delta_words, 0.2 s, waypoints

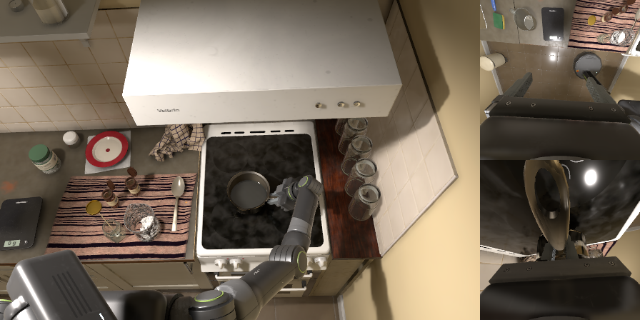R 52 1320 603, -59 79 17, -30 -2 -96, 17. L -901 755 411, 0 100 0, 100 0 1, 110. Camera 2293, -5 86 51, 100 5 0

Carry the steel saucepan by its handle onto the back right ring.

R right 17 up 2 away 15 cw 8 tipleft 1 close 17 L right 0 tipaway 0
